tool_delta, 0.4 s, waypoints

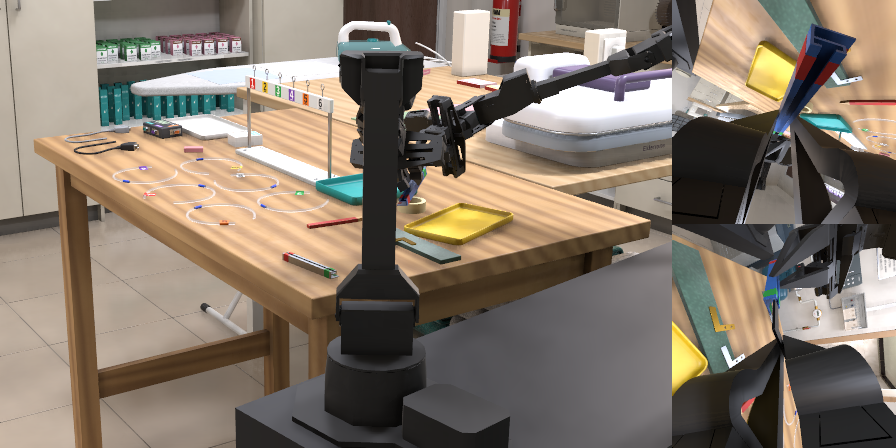R 143 444 1798, -65 30 -70, -24 -95 -19, 1. L 132 452 1704, 34 62 71, -93 12 35, 12. Camera 580, 0 30 95, 100 -1 0

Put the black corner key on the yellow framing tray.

R462489464500491503499 L506504495499500499496
